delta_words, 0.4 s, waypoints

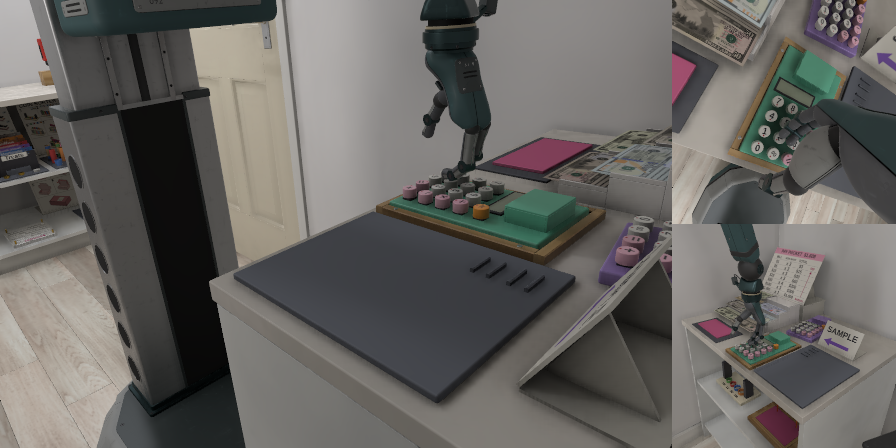R 132 189 664, -26 80 54, 35 60 -72, 57, tips 15 12 125, 21 84 126, 4 83 126. Camera 1041, -3 40 92, 100 7 0

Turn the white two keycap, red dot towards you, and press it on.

R right 3 down 9 away 3 cw 2 close 1i500498500m500500500
